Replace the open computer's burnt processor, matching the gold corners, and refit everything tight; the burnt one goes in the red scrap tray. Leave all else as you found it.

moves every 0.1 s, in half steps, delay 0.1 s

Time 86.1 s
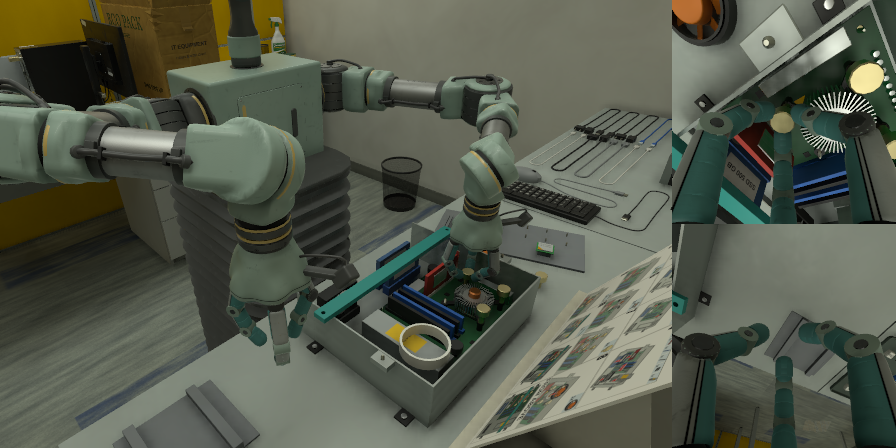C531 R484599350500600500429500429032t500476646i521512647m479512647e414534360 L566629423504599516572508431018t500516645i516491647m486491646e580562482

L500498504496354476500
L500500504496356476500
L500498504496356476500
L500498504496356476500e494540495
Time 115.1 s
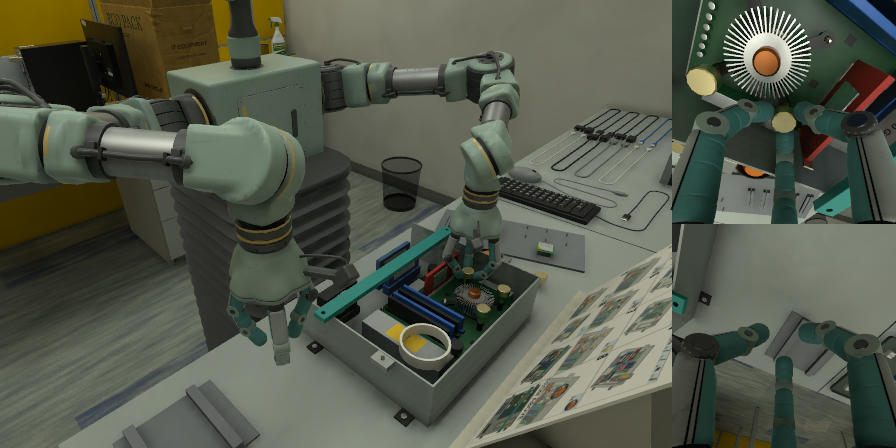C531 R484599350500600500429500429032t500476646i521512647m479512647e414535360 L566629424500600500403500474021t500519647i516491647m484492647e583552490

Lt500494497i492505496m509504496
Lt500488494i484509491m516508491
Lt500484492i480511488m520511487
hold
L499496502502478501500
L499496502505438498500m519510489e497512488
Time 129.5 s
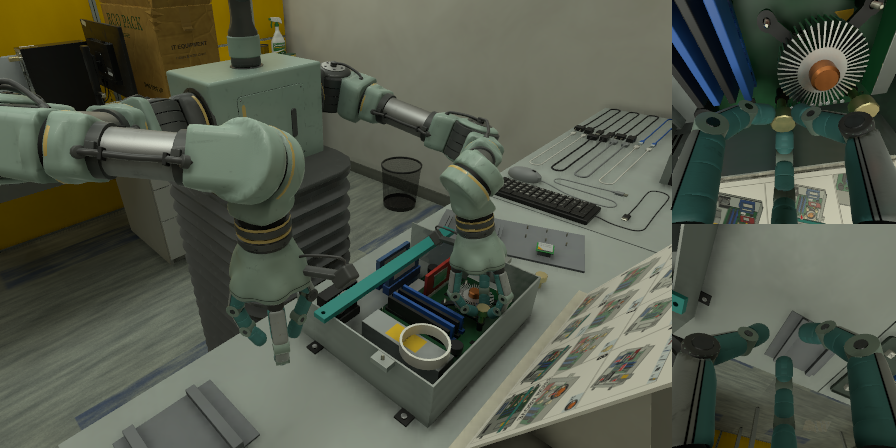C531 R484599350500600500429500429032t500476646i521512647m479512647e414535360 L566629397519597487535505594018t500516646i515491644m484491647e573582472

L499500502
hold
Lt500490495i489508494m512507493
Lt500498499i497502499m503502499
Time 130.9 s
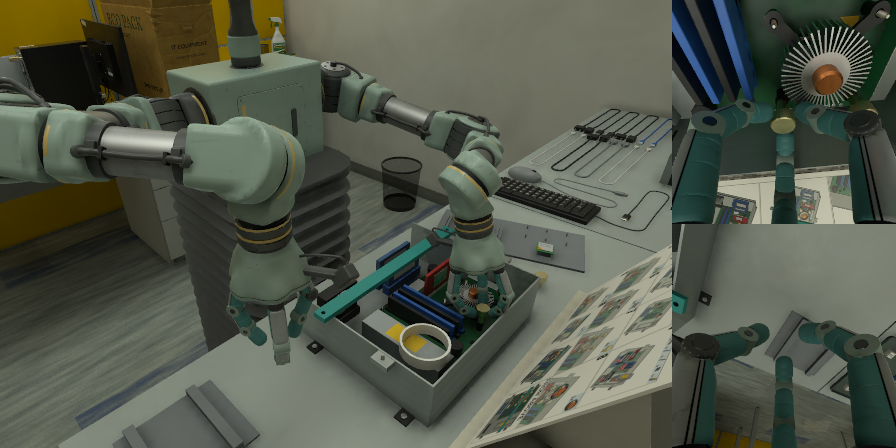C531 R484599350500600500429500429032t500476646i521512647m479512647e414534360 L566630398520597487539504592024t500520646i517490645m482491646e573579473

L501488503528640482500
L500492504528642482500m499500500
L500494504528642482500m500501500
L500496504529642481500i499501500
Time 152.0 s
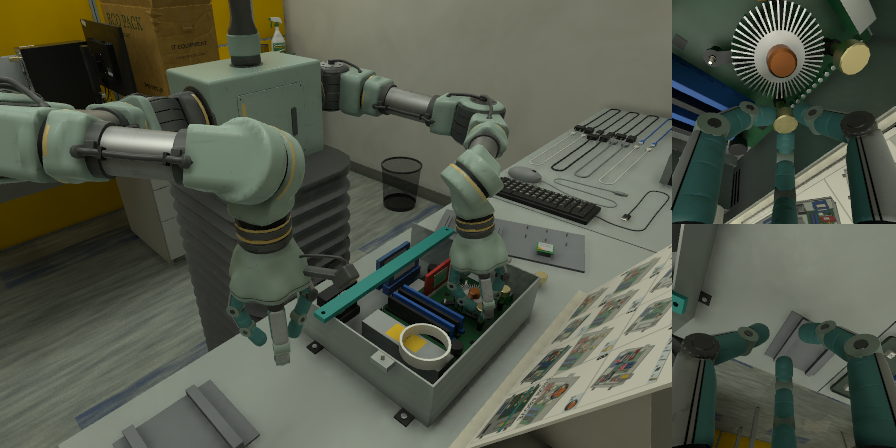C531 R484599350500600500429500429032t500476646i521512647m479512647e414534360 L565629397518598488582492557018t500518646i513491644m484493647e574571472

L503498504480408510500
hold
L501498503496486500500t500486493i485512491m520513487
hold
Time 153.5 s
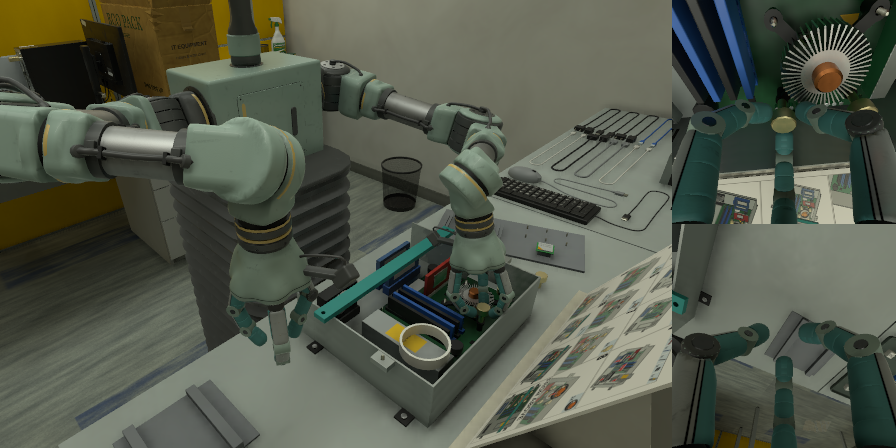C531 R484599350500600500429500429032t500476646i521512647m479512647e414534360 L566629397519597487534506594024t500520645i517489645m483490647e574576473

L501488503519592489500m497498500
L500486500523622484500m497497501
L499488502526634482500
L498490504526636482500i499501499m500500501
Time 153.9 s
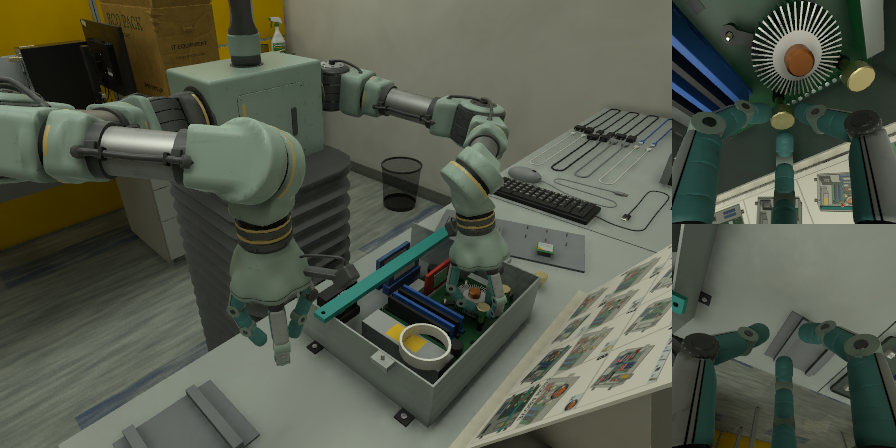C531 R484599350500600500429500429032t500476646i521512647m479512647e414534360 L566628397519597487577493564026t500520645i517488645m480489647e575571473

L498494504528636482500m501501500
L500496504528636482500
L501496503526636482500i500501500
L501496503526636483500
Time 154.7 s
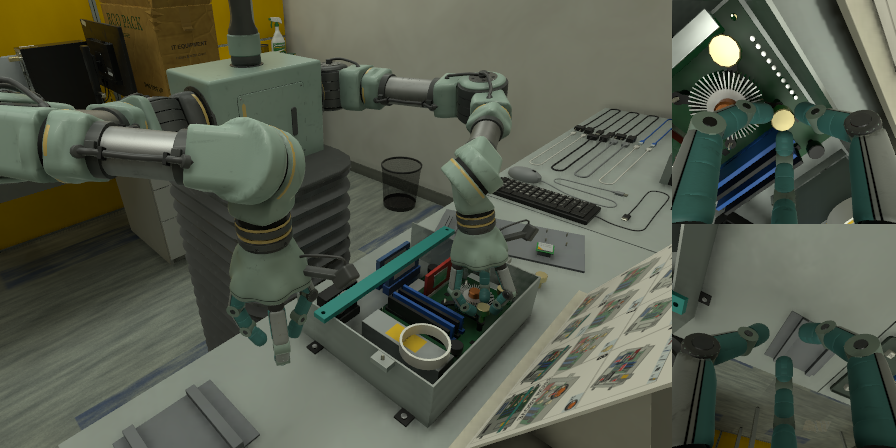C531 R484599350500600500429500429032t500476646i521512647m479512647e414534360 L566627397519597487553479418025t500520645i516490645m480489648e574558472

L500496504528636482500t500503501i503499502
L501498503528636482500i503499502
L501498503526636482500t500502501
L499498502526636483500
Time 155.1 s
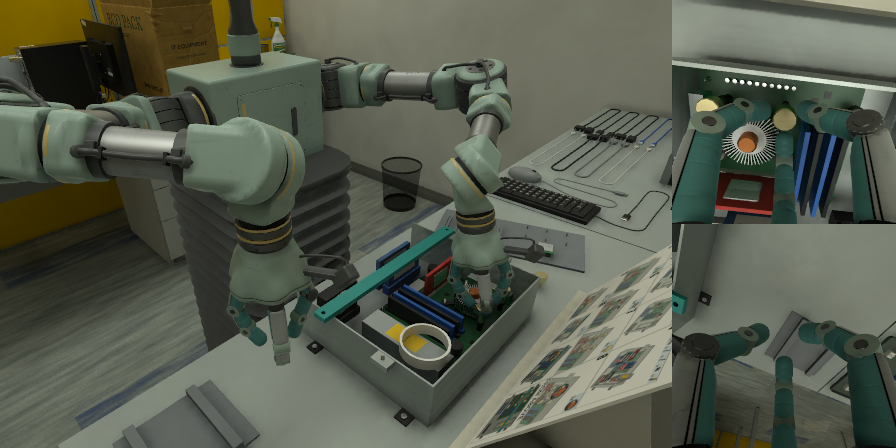C531 R484599350500600500429500429032t500476646i521512647m479512647e414534360 L566627397519597488474493404029t500522646i519489646m479489647e573552471

L498496504526636483500i501500500
L498496504526636482500
L500496504526636482500
L501498503527634484500
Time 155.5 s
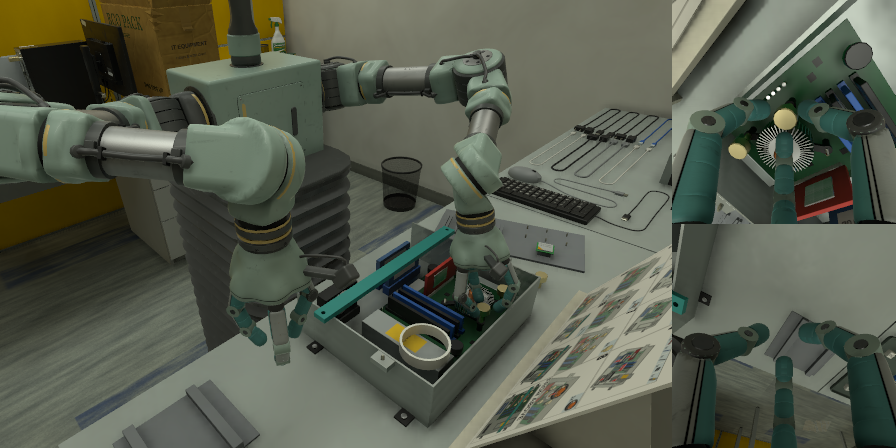C531 R484599350500600500429500429032t500476646i521512647m479512647e414534360 L566627397519597487418509444030t500523646i520489647m479489647e572548470

L502498501527628490500
L502498501526614501500i502500500
L504498502526600510500i502499501
L504500502526588519500
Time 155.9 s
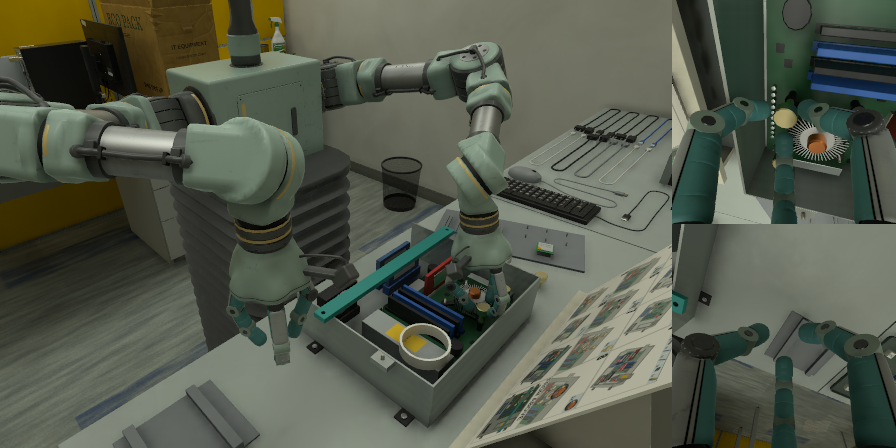C531 R484599350500600500429500429032t500476646i521512647m479512647e414534360 L566627397516598489403518518030t500523646i520489646m479489647e570545469

L502502501524588520500
L500506500517602515500
L500508500511606510500
L501506503505580504500
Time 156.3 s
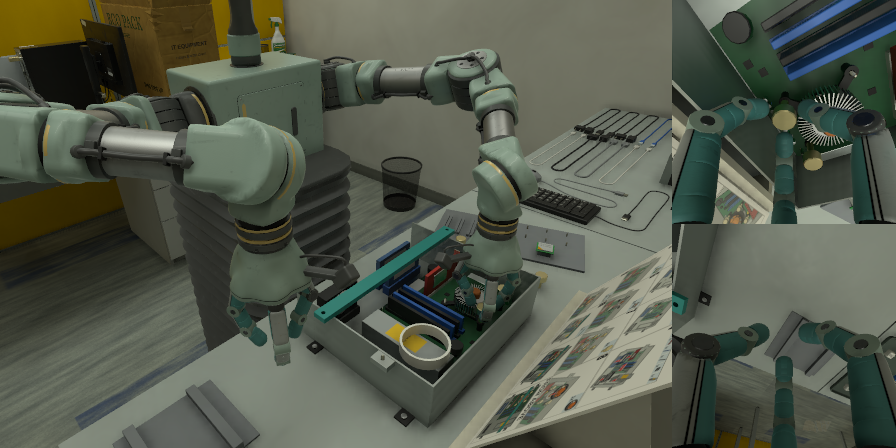C531 R484599350500600500429500429032t500476646i521512647m479512647e414534360 L566628397501600499433502574031t500523646i521488647m479489647e568547466

hold
hold
hold
Lm501498500
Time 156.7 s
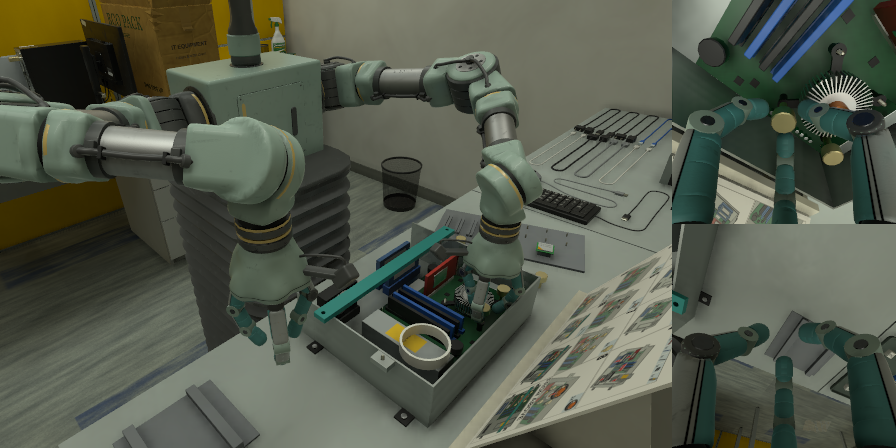C531 R484599350500600500429500429032t500476646i521512647m479512647e414534360 L566629397500600500454500589031t500523646i521488647m479490646e568548465

Lt500495500i495503499m505501500
hold
Li495503499
Lt500498500i496502500m504502500
Lt500501500i496502500m504502500
Li501500500m504503500
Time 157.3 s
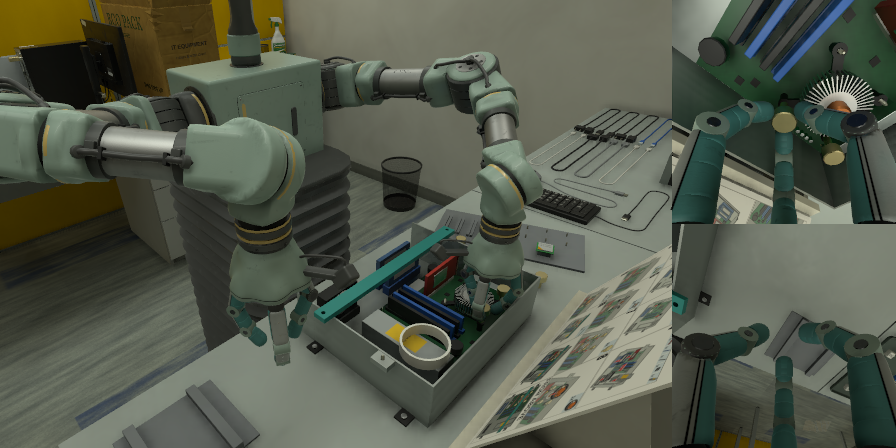C531 R484599350500600500429500429032t500476646i521512647m479512647e414534360 L566629397500600500454500589022t500519647i516490646m484491647e568548465

Lt500495498i495503497m505503497
Lt500488495i487508493m513507492
Lt500485493i482510490m517510489
Lt500489495i486508492m513508492
L498496504500490500500
L498496504499452497500t500489495m514508492
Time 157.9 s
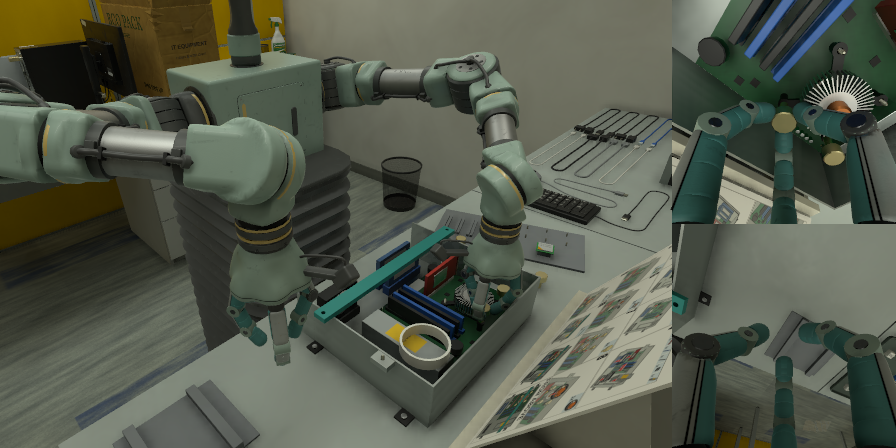C531 R484599350500600500429500429032t500476646i521512647m479512647e414534360 L566629397500600500454500589018t500518646i515491646m486492646e568548465

L498496504495416496500i486508492m514509492
L497496505487400490500t500488495i485508492
L496496505479404483500i485509492e512498517
L495498506474412481500m515509491
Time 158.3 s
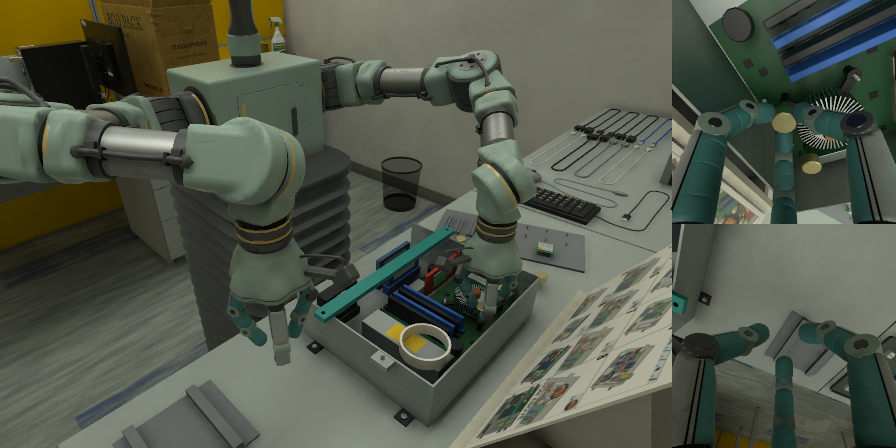C531 R484599350500600500429500429032t500476646i521512647m479512647e414534360 L566629397505600497420505560018t500518646i515491646m486492646e568548466

L496498505471412482500i484510491
L497498505473400492500t500488494i483510490m516510490
L499498502473384501500i482511489m516511490
L501498503473372510500t500487494i480512487m518512488
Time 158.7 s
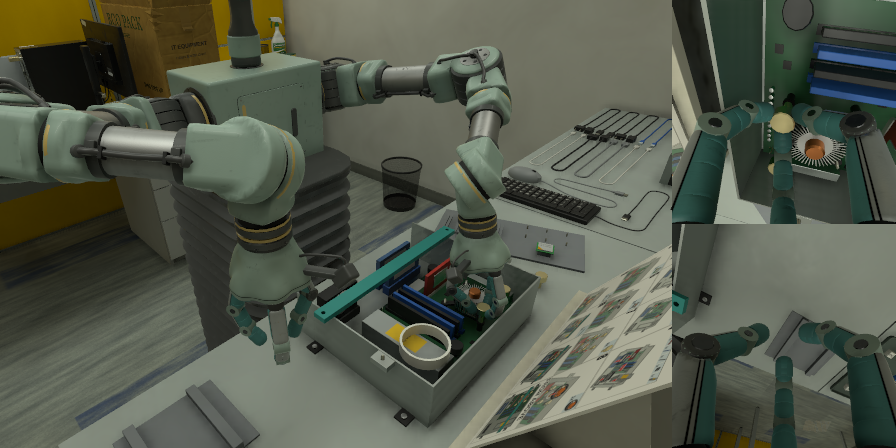C531 R484599350500600500429500429032t500476646i521512647m479512647e414534360 L566629397517598489403518515018t500516645i516490647m486491646e571546469

L501496503473366514500i479512486m518513488
L502496501472364518500
L502496501472362518500i478511486m517512489
L502496501473362516500
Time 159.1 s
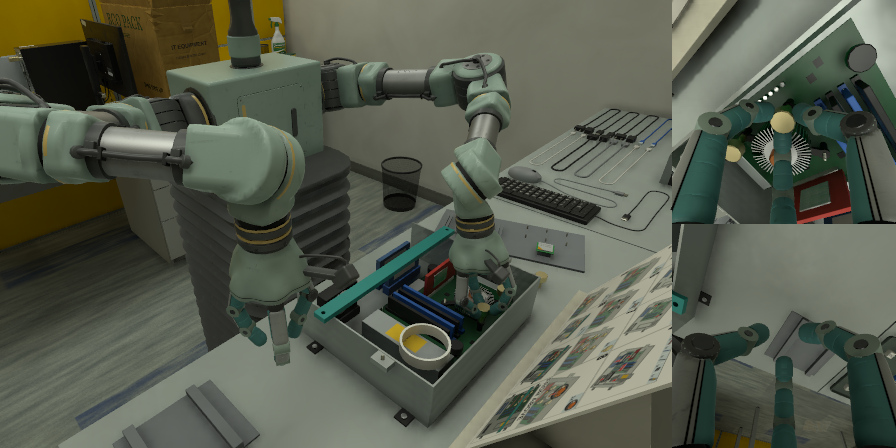C531 R484599350500600500429500429032t500476646i521512647m479512647e414534360 L566629397518598488426505433018t500517646i516491647m487491645e572549470

L502496501473362516500
L502496501473362516500t500485493m516511491
L502496501471362515500
L502496501471362515500
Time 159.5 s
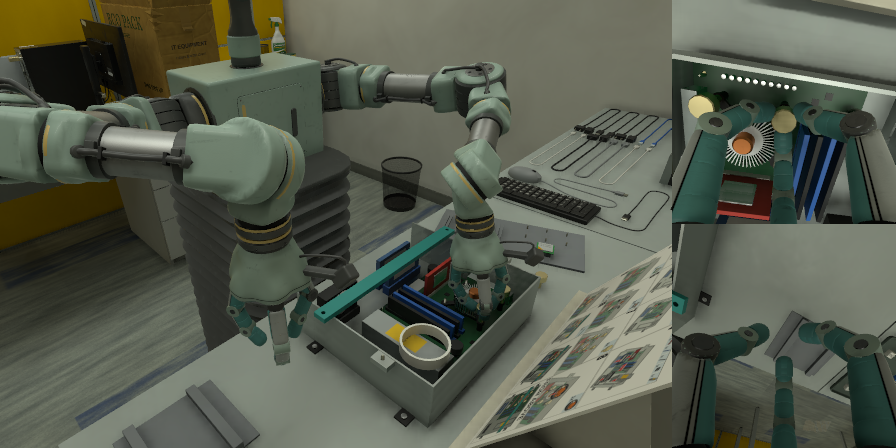C531 R484599350500600500429500429032t500476646i521512647m479512647e414534360 L565629397518598488499488401018t500518646i515492646m487492645e573554471

L502496501473364516500
L504496502472364518500t500484492i480509488m516511491
L504496502474366518500
L504496502483380521500
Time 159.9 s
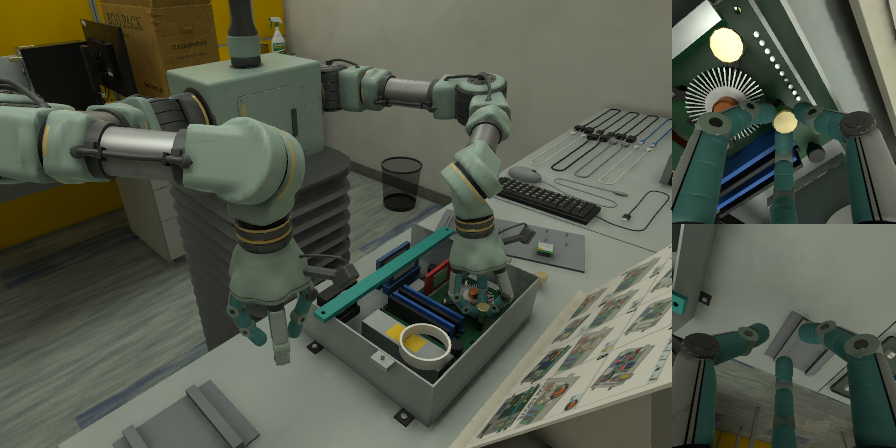C531 R484599350500600500429500429032t500476646i521512647m479512647e414534360 L565629397518598488572478434018t500518647i514491645m486492645e574558471

L504496500494394526500
L507498499504406529500
L505498498508410530500i482512489m519510489
L504498500506404525500
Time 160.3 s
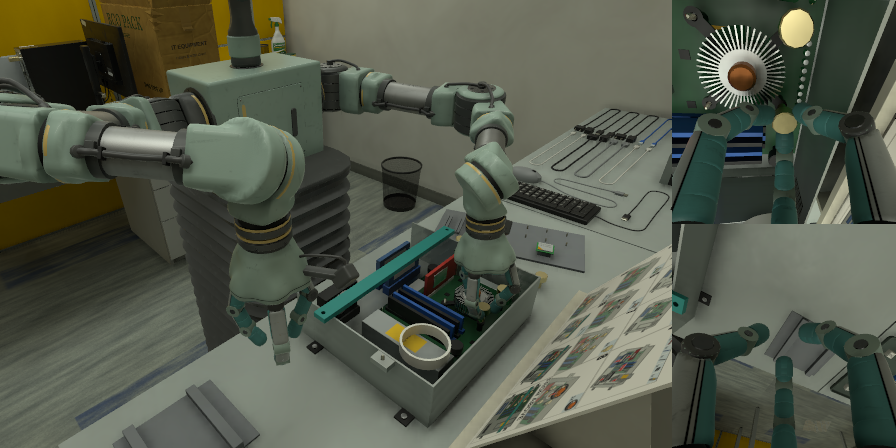C531 R484599350500600500429500429032t500476646i521512647m479512647e414534360 L566629397509599495599490491018t500517646i513490645m485492646e573563470

L502496501505398518500
L501490503504404511500
L499488502502420505500e492514489
L498488504500450500500e495514496
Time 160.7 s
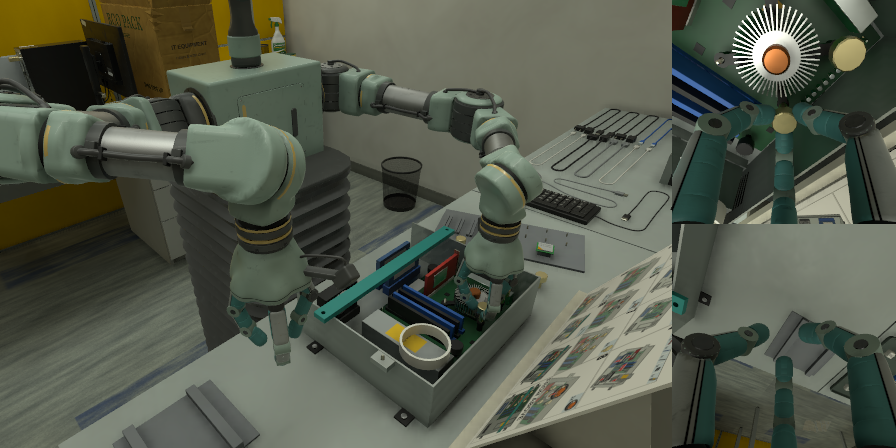C531 R484599350500600500429500429032t500476646i521512647m479512647e414534360 L566628397500600500588500547018t500517646i514490645m485492646e572566468

Le496508494
hold
hold
hold
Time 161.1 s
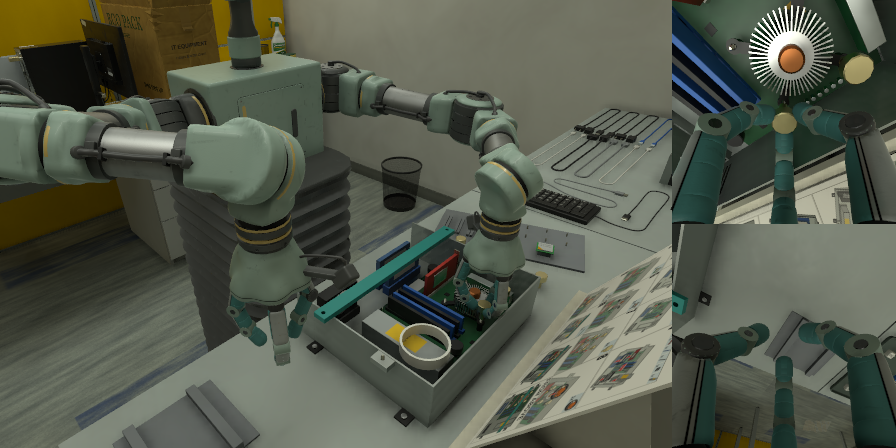C531 R484599350500600500429500429032t500476646i521512647m479512647e414535360 L566628397501600500580499560018t500517646i514490645m485492646e572567468

Lt500484491i483512489
hold
L501486503
L501470503
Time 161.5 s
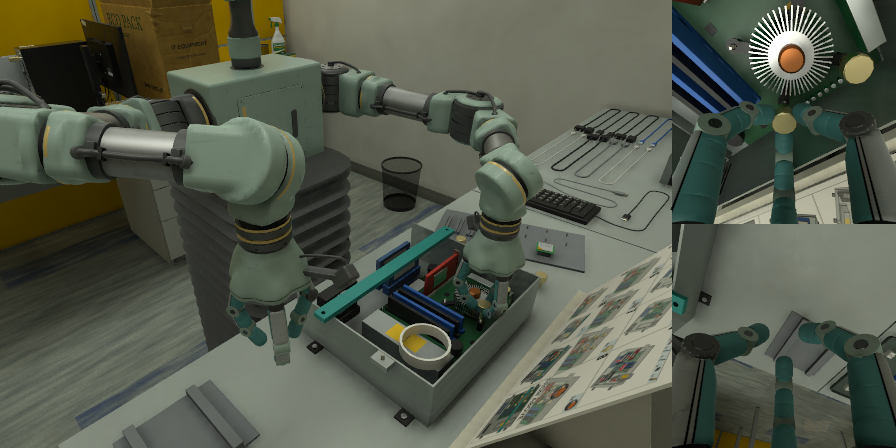C531 R484599350500600500429500429032t500476646i521512647m479512647e414535360 L566628397501600500580499560018t500517646i514490645m485492646e572567468

L501442503
L500418504500502500500
L519412520500524500500
L547424542500560500500
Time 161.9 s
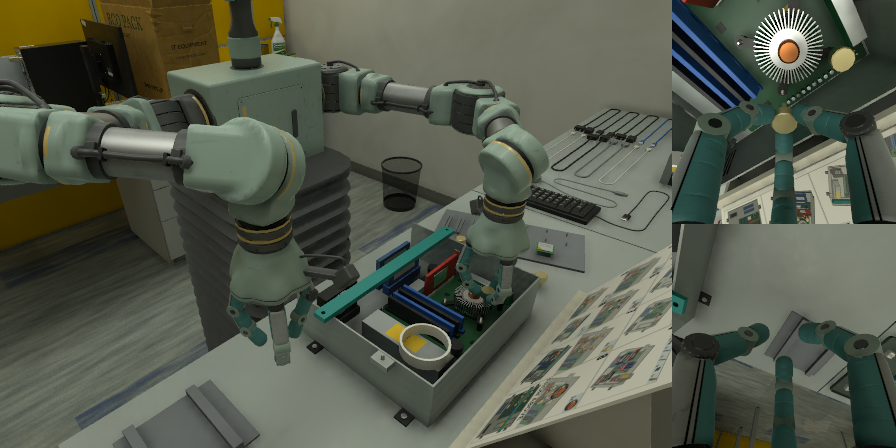C531 R484599350500600500429500429032t500476646i521512647m479512647e414535360 L566618397501600500581499559018t500517646i514490645m485492646e572561468

L577450565500594500500
L593474579501616503500m519509490
L601490586502626501500
L603496586502630501500
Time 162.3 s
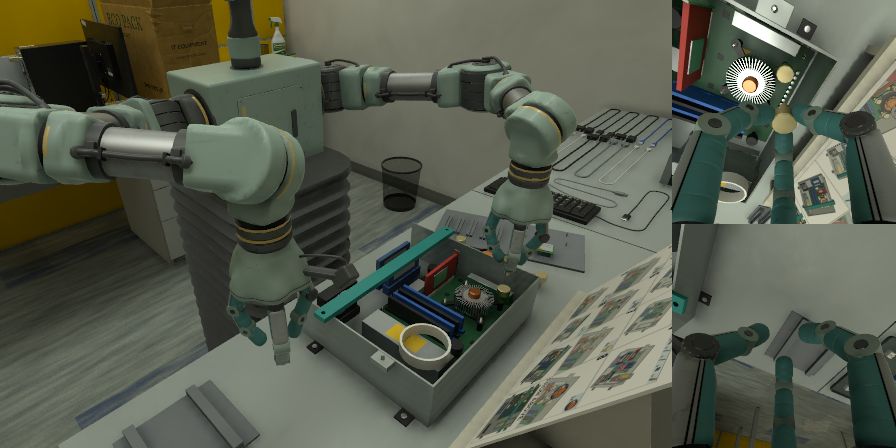C531 R484599350500600500429500429032t500476646i521512647m479512647e414535360 L577610406500600500598500518018t500517646i514490645m486492646e577553477

L601496586500630500500
L599496585500628500500
L597496584500626500500
L598498582500626500500
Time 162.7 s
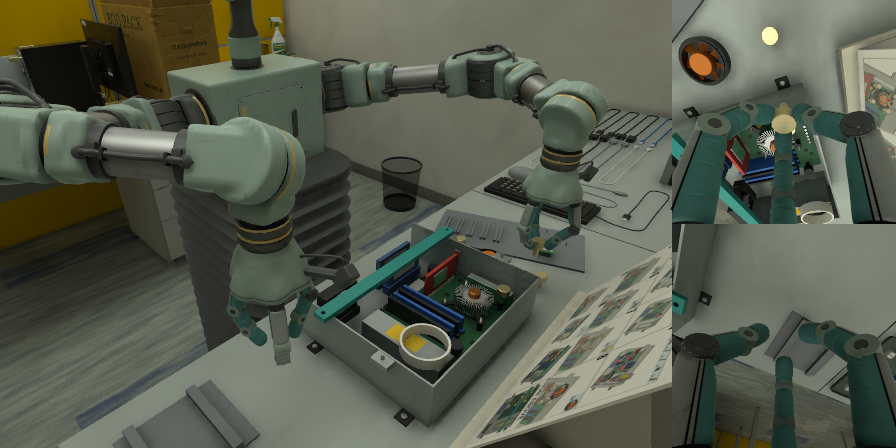C531 R484599350500600500429500429032t500476646i521512647m479512647e414535360 L597610422500600500578500437018t500517646i514490645m486491646e582549490

L597506581500624500500
L594522578500620500500
L577550565501600498500
L550586544501566498500
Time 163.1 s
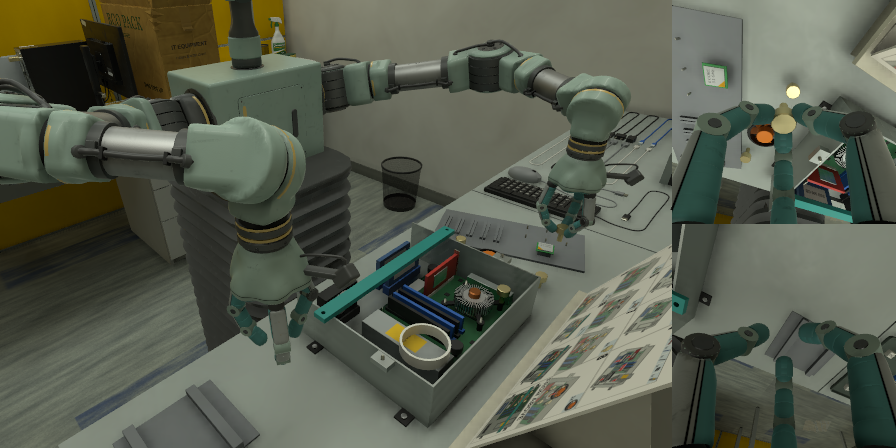C531 R484599350500600500429500429032t500476646i521512647m479512647e414535360 L614612435500600500517500401018t500517646i514490645m486491646e585548499

L523608522500534500500
L506612510
L500596504
L497572501
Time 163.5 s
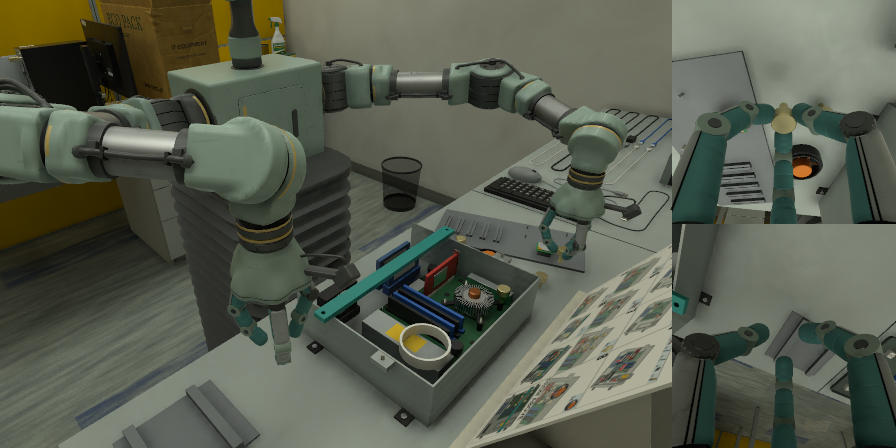C531 R484599350500600500429500429032t500476646i521512647m479512647e414535360 L619630439500600501495501400018t500517646i514490645m486491646e587557501

L497546501
hold
hold
hold
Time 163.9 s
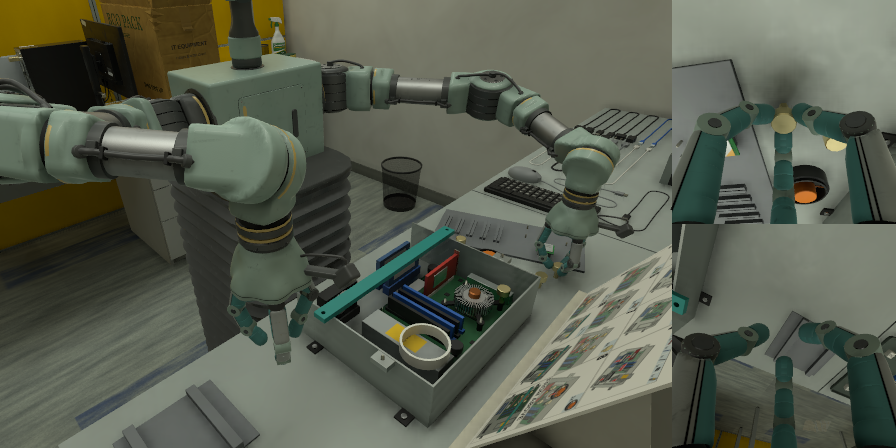C531 R484599350500600500429500429032t500476646i521512647m479512647e414535360 L619638439500600500495500400018t500517646i514490645m486491646e587563501

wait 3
L496496503
hold
hold
L497496501
hold
hold
Lt499491496i490507495m511506495
Lt500499500i499501500m501501500
Lt500501500i501499500m499499500
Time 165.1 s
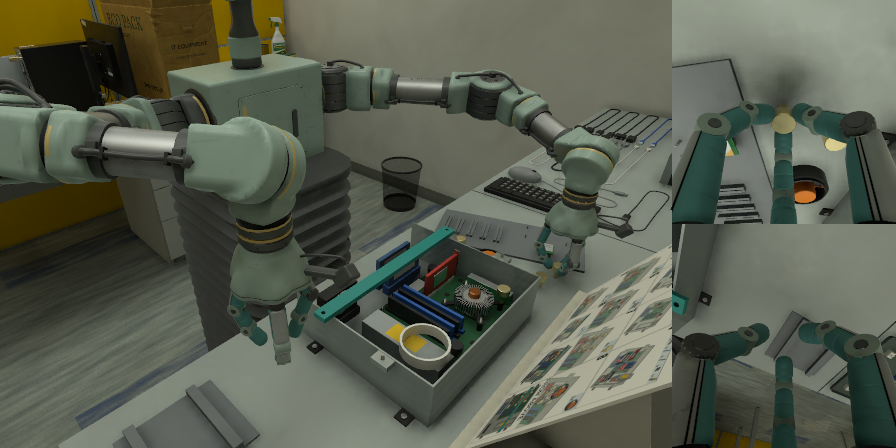C531 R484599350500600500429500429032t500476646i521512647m479512647e414535360 L619638439500600500495500400018t500517646i514490646m486491646e587563501

Lt500503500i502499500m498499500
Lm498499499
hold
hold
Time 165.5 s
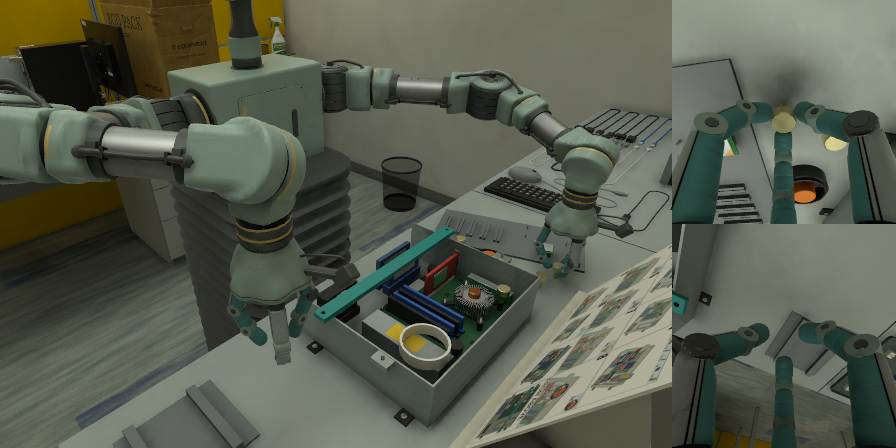C531 R484599350500600500429500429032t500476646i521512647m479512647e414535360 L619638439500600500495500400024t500520646i517489646m484490647e587563501

Lt500501500i501500500m498499500
L496488503t500502500i502500500m498499500
L496470503
L499440502
L499412502i501500500
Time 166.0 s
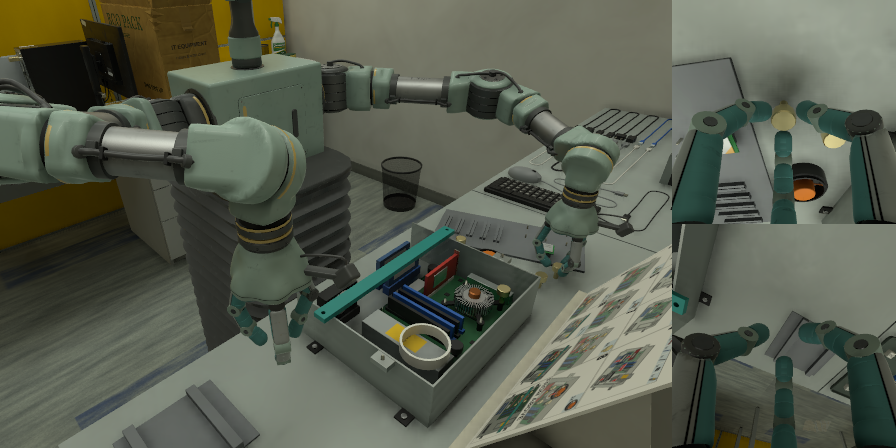C531 R484599350500600500429500429032t500476646i521512647m479512647e414535360 L618637439500600500495500400027t500522646i518489646m482489646e587562501

L493394497499514497500
L476394486500542496500
L457414475501576494500t500500501
L440448463502606492500
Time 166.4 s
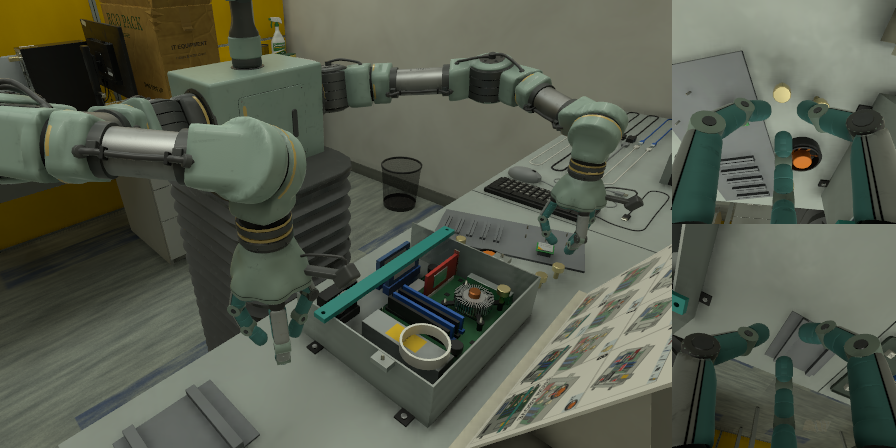C531 R484599350500600500429500429032t500476646i521512647m479512647e414535360 L617621438501600500486500401028t500522646i519489646m481488646e587553502

L431478454504626491500
L428494451507634490500
L426498450508638488500
L426496451510638487500
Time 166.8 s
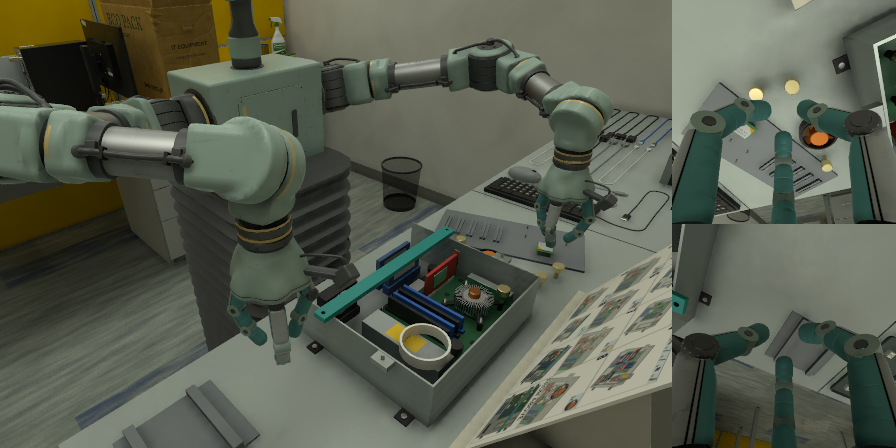C531 R484599350500600500429500429032t500476646i521512647m479512647e414535360 L607615431506600500427504432028t500522647i519489646m481488646e585547499

L424496451512638488500
L426498451515638487500
L426498451518638486500
L426498451519638487500
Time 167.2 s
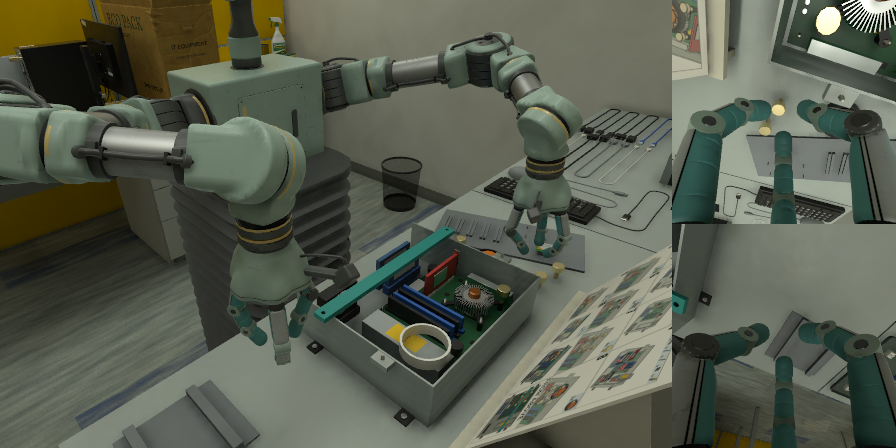C531 R484599350500600500429500429032t500476646i521512647m479512647e414535360 L594615422513599498401513509028t500522647i519489646m481488646e582543492

L428506455521632488500
L436524458521620488500
L448540469518594491500
L469548481512558494500
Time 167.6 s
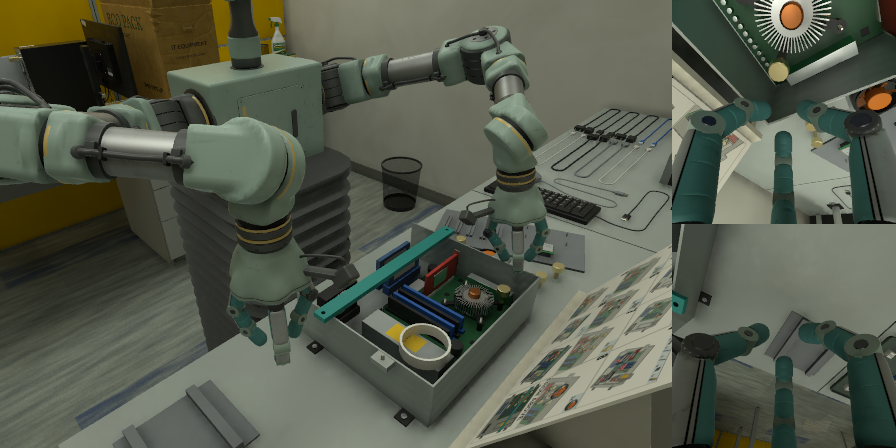C531 R484599350500600500429500429032t500476646i521512647m479512647e414535360 L582616413520598497439514578028t500522647i519489646m481488646e577539483

L487540494
hold
hold
hold
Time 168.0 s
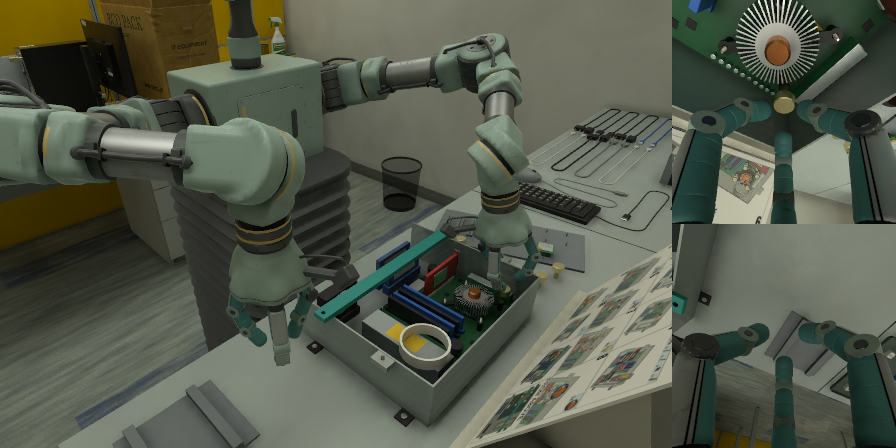C531 R484599350500600500429500429032t500476646i521512647m479512647e414535360 L579623410521598498461511591028t500522647i519489646m481488646e576542478

hold
L501510503
L504524502498498499500
L504532502
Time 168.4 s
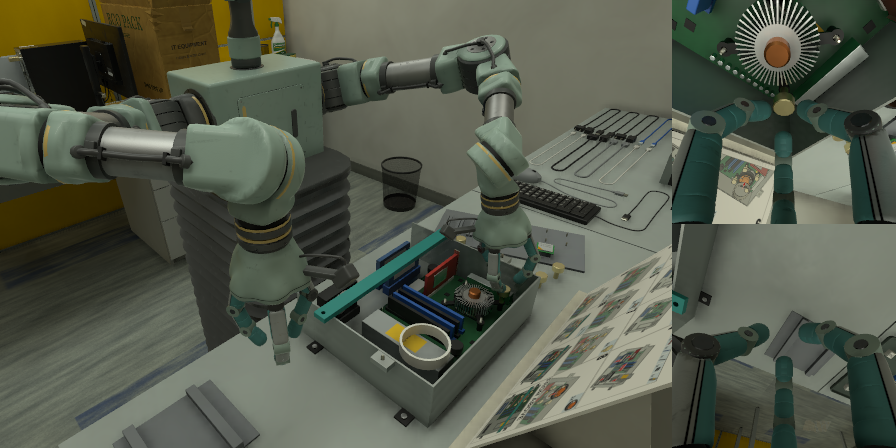C531 R484599350500600500429500429032t500476646i521512647m479512647e414535360 L579624410521598497461511591028t500522647i519489646m481488646e576543478

L501528503
L499518502
hold
hold
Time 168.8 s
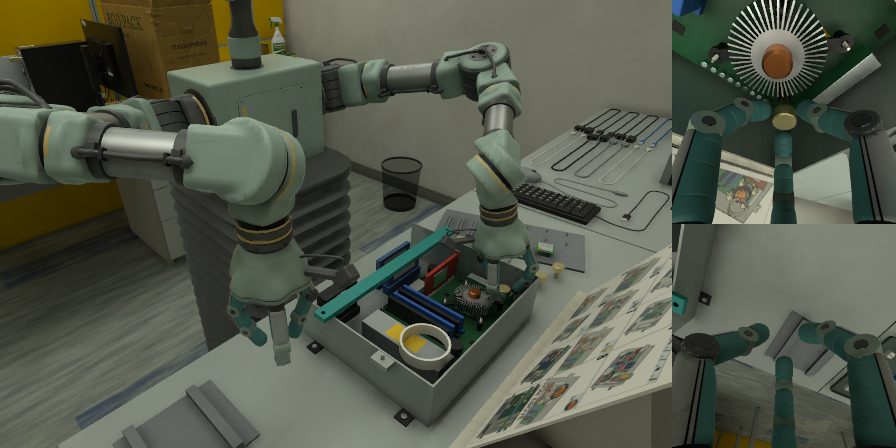C531 R484599350500600500429500429032t500476646i521512647m479512647e414535360 L579629410522598497460512591028t500522647i519489646m481488646e576546478

L500498504
hold
Lt500495500i497502501m502502501
Lt500494500m503503501
Lt500494499i496502500
Lt500499500i495503500m505503500
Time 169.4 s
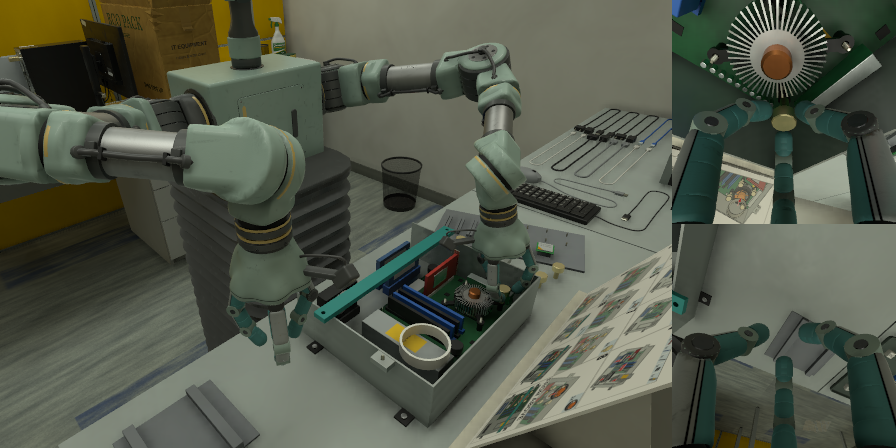C531 R484599350500600500429500429032t500476646i521512647m479512647e414535360 L579629410522598497460512591024t500519647i517490647m482490647e576546478

Lt500500499i499501499m506503499
Lt500495498i495503497m506503497
Lt500487495i487507493m512507493
Lt500483492i481510489m517510489
L499496502497492501500t500487494i485509492m514508492
L499496502488452501500e505518503
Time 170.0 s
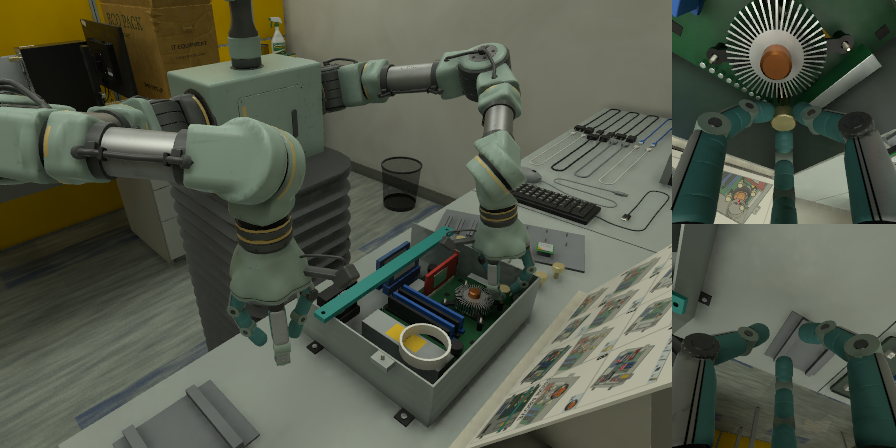C531 R484599350500600500429500429032t500476646i521512647m479512647e414535360 L579630410522598497460512591019t500517647i516491647m485492647e576546478

L501496503479408503500
L499496502471374504500t500486494i483509491m514510491
L499496502469362505500t500486493i482510490m515511490
L499496502469358505500t500484492i480511488m517512489
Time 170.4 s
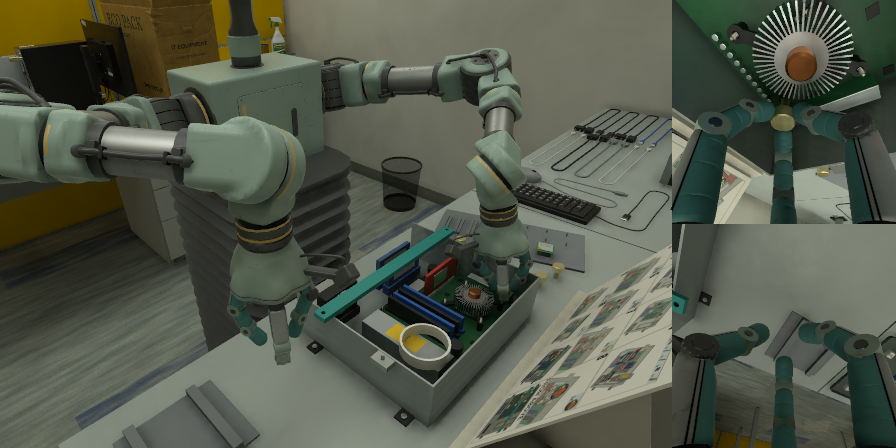C531 R484599350500600500429500429032t500476646i521512647m479512647e414534360 L579630411521598497426518564019t500517647i516491647m486491646e577549479

L501496503467356504500t500483492i478512487m518513489
L502496501467356504500i478512486
L502496501467356504500t500484492m517513489
L502496501467356504500
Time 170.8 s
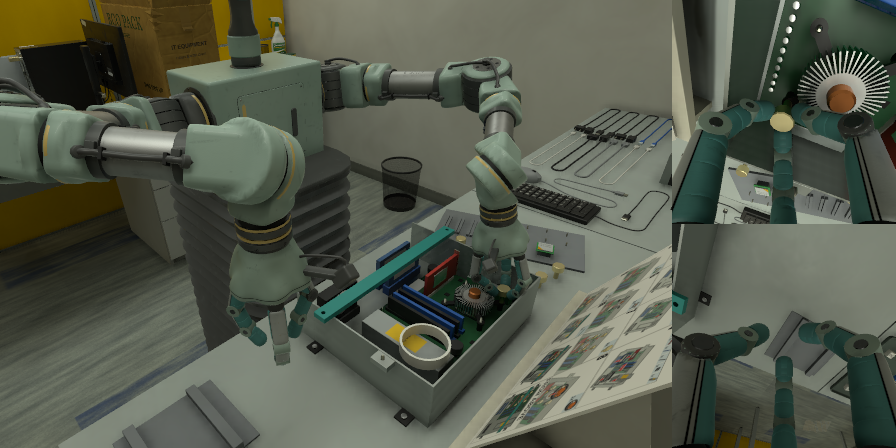C531 R484599350500600500429500429032t500476646i521512647m479512647e414534360 L579630411521598498402521494018t500516646i517491647m487491646e579553480

L504496502467356504500e505540503
L504496502468356502500i476511485m515513490
L504494502468356502500
L504496502468356502500m514512492
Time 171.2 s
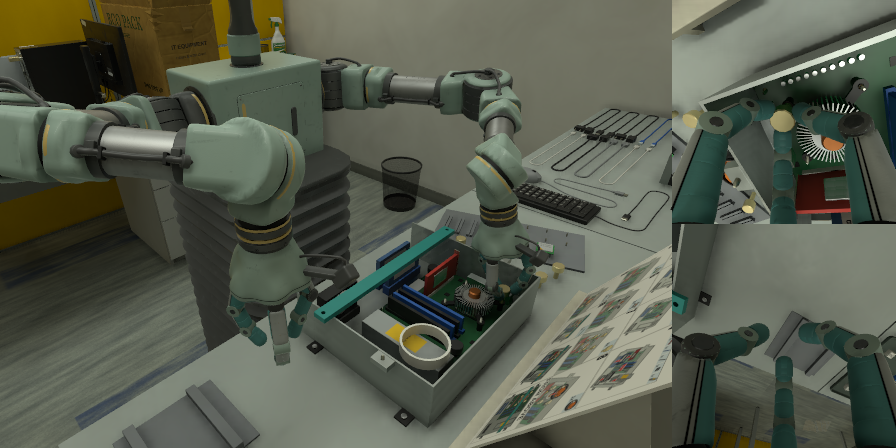C531 R484599350500600500429500429032t500476646i521512647m479512647e414534360 L579630411520598497450508414018t500517647i517492647m488492645e580559481

L504496502468356502500
L504496502468354502500
L505496503468354502500
L505496503468356502500t501482491m513511493
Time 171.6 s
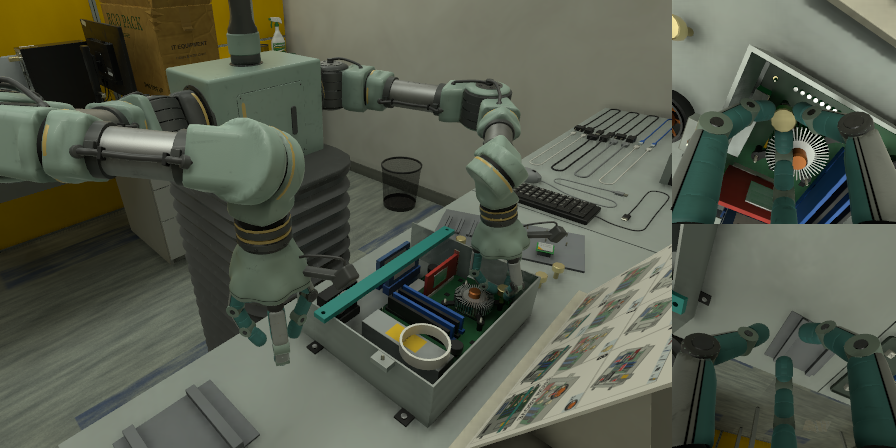C531 R484599350500600500429500429032t500476646i521512647m479512647e414534359 L578630410520598497533490406018t500518647i516492647m487493644e580565481

L505496504468356502500e497544501
L505496504468356502500
L503496504468356502500t501481490i480511487m516509492
L503496504470356503500
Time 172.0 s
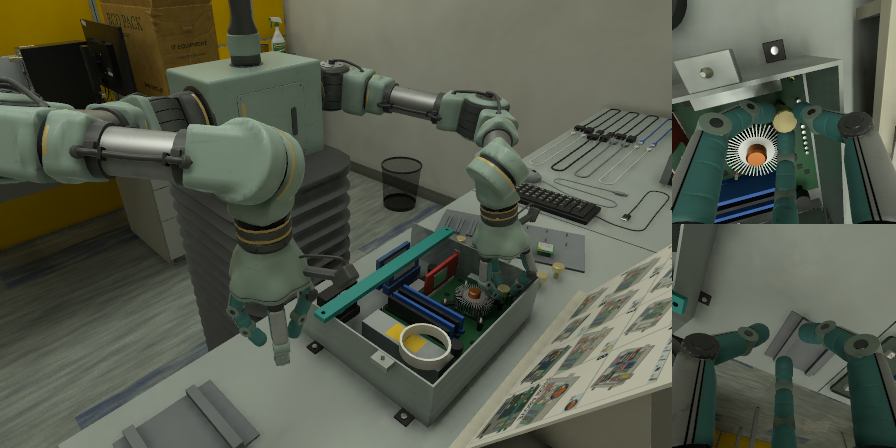C531 R484599350500600500429500429032t500476646i521512647m479512647e414534360 L579629410520598497592480467018t500518647i514491646m485494645e580572482

L501496503470356503500t501481490i483513489m519508491
L501496503470358503500
L503496504471360502500
L503496504471362502500t501482490i483514489m520509489e494520495
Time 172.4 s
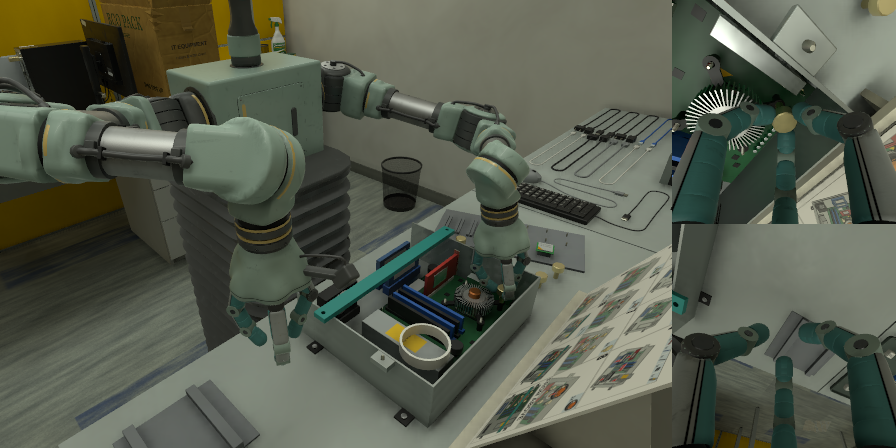C531 R484599350500600500429500429032t500476646i521512647m479512647e414534360 L579629410520598497585484551018t500517647i513490645m484493647e579578482

L501498503472366502500
L501498503479400503500
L501498503488444501500
Lm519512488
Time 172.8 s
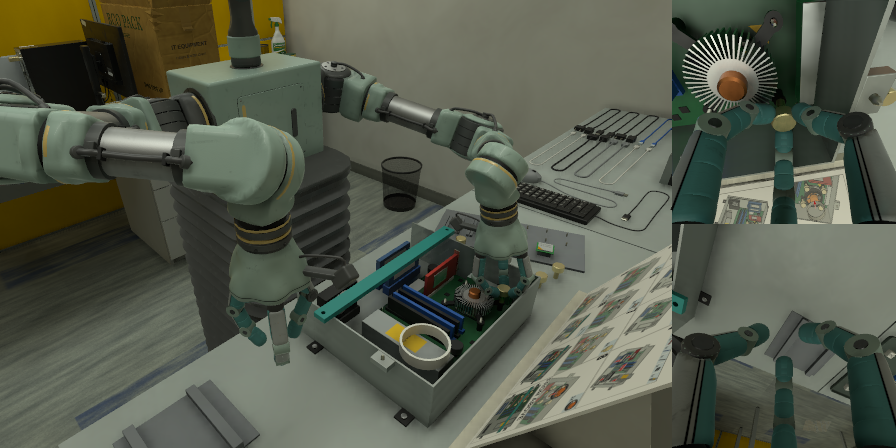C531 R484599350500600500429500429032t500476646i521512647m479512647e414535360 L579629410521598497525498597018t500517647i514491645m485491647e578582481

L501498503498494499500
hold
hold
Lt500485493i485512491m517510490
